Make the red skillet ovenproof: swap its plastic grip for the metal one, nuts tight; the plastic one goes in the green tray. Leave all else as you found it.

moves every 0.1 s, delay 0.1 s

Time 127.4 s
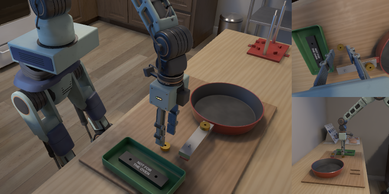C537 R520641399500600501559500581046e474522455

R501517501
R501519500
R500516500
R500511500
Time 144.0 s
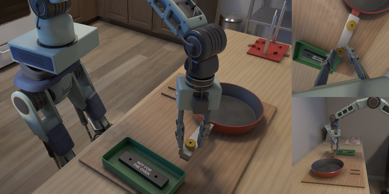C537 R535636387500600501599500513041e483534451

R500500500500442500500
R500500500500442500500
R500500500500441500500
R500500500500440500500
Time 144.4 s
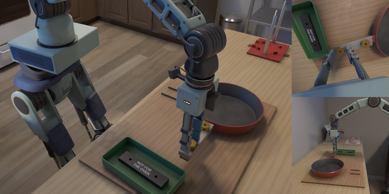C537 R535635387500600501551499586041e478534446

R500500500500442500500
R500500500500442500500
R500500500500441500500
R500500500500441500500
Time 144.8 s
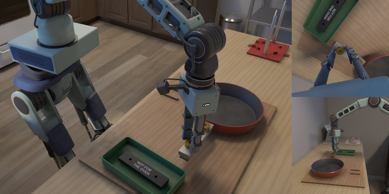C537 R535635387500600501464499593041e474534442

R500501500500440500500
R500501500500440500500
R500500500500441500500
R500500500500441500500
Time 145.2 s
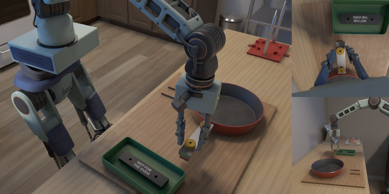C537 R535636387500600501405500530041e470535438

R500500500500441500500
R500500500500443500500
R500500500500454500500
R500500500500466500480
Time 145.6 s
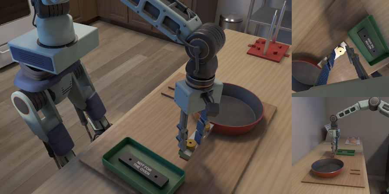C537 R535635387500600501416500446041e467537434

R500500500500482500500
hold
hold
hold
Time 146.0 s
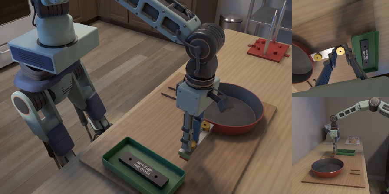C537 R535635387500600501438500422028e465538433

hold
R500501501500500500491
hold
hold
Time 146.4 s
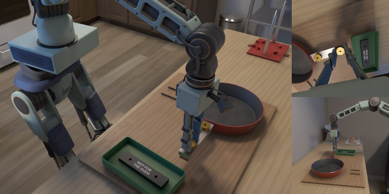C537 R535635387500600501438500422028e465538433

hold
hold
R500501500500525500500
R500501500500550500500
R500500500500560500500
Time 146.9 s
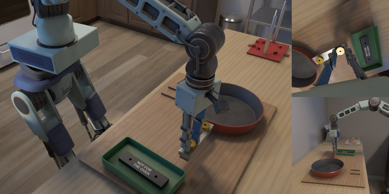C537 R535635387500600501420500440027e466537433

R500500500500560500500
R500500500500560500500
R500500500500560500500
R500500500500560500500
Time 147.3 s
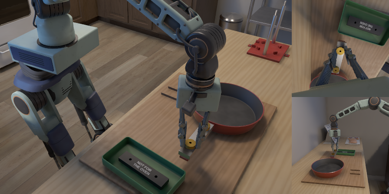C537 R535635387500600501403500525027e470535437

R500500500500560500500
R500500500500559500500
R500500500500558500500
R500500500500558501500
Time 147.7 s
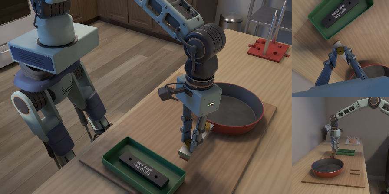C537 R535635387501600501470499595027e474534442

R500500500500560501500
R500500501500560500500
R500500501500559500500
R500500501500558500500
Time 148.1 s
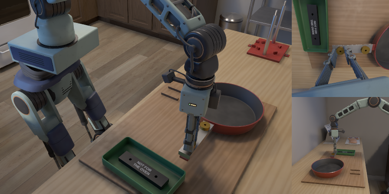C537 R535636387500600501546499589027e478534446

R500500501500560500500
R500500501500559500500
R500500501500560500500
R500500501500559500500
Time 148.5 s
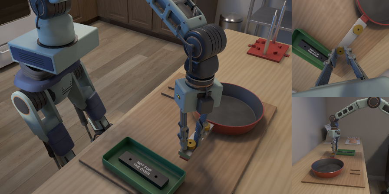C537 R535636387500600500598500519027e482534450

R500500501500560500500
R500500501500558500500
R500500501500559500500
R500500501500559500500
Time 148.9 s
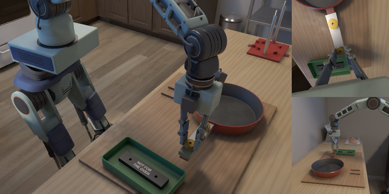C537 R535636387500600500576500435027e486536454

R500500501500560500500
R500500501500560500500
R500500501500558500500
R500500501500559500500
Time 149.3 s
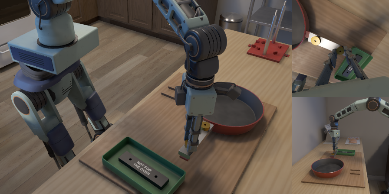C537 R535636387500600500495500400027e490538457

R500500501500557500500
R500500501500546500500
R500500501500534500513e507506505
R500500500500518500500
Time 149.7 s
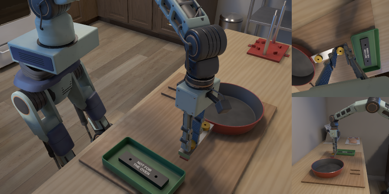C537 R535636387500600500424500435029e494541461

hold
R499500499500501500500
hold
hold
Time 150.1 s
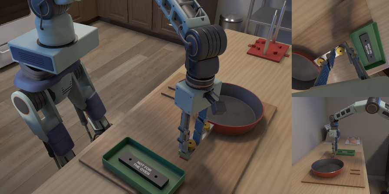C537 R535636387500600500421500439041e495541461

R500500500500475500500
R500500500500450500500
R500500500500441500500
R500500500500441500500
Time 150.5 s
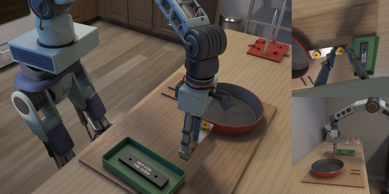C537 R535636387500600500458500409041e493540460

R500500500500441500500
R500499499500440500500
R500500500500441500500
R500500500500440500500
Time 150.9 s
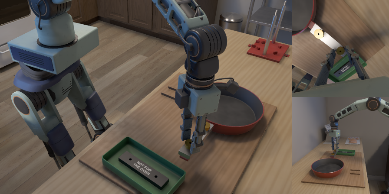C537 R535636387500600500545500411041e489537456

R500500500500441500500
R500500500500440500500
R500500500500441500500
R500500500500442500500
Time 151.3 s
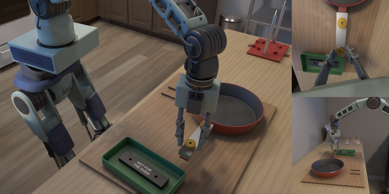C537 R535636387500600500598500480041e485535452

R500500500500441500500
R500500500500441500500
R500500500500441501500
R500500499500441501500
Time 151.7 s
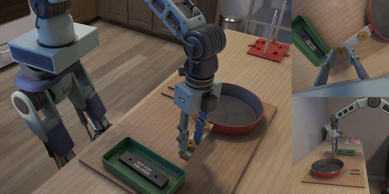C537 R535636387500600500577500564041e480534448

R500500500501440500500
R499500500501441500500
R500500500500441500500
R500501500500441500500
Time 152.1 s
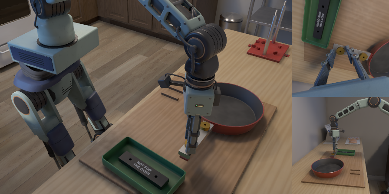C537 R535636387500600501497499600041e476534444

R500501500500441500500
R500500500500441500500
R500500501500441500500
R500500500500442500500
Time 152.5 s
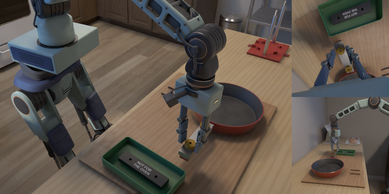C537 R535636387500600501420499560041e472535440

R500500500500440500500
R500500500500441500500
R500500500500442500500
R500501500500444500500
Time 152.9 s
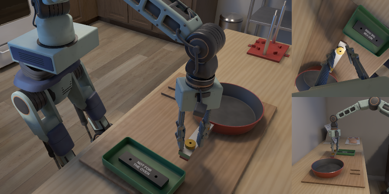C537 R535636387500600500407500464041e467536435

R500500500500453500500
R500500500501467500480
R500500500501482500500
hold
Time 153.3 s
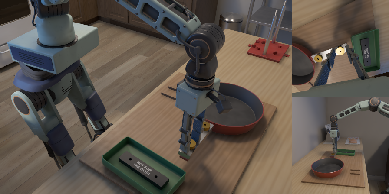C537 R535636387500600501437501422032e465538432

hold
hold
hold
R500500500500500500491
